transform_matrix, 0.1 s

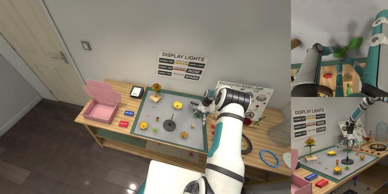R 699 -121 45, 0 -1 -100, 48 -88 1, 45, tips 0 -31 147, 113 -37 129, 18 24 147, -18 25 147, -113 -36 129. Base. Camera 20 205 937, 64 16 -75, 24 -97 0
matrix: 0.879 0.476 -0.001 0.699 0.476 -0.879 -0.008 -0.121 -0.004 0.006 -1.000 0.045; gripper: 0.045; thumb: 0.000 -0.031 0.147; index: 0.113 -0.037 0.129; middle: 0.018 0.024 0.147; ring: -0.018 0.025 0.147; little: -0.113 -0.036 0.129
base: 0.000 0.000 0.000

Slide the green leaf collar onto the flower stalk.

matrix: 0.877 0.480 0.001 0.699 0.480 -0.877 -0.008 -0.121 -0.003 0.007 -1.000 0.031; gripper: 0.039; thumb: 0.000 -0.027 0.147; index: 0.112 -0.037 0.130; middle: 0.016 0.021 0.147; ring: -0.016 0.022 0.147
